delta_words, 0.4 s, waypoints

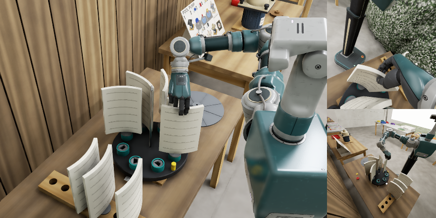R 105 795 943, 2 100 -2, 2 -2 -100, 12, tips 14 33 124, 23 60 126, 5 61 125, -10 43 56, -22 41 51. Base. Camera 1801, 3 64 76, 100 -4 0

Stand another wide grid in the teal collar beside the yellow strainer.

R left 12 up 33 near 29 ccw 6 tipleft 1 open 18t501490500i500509500m501509501r501497507l501498507
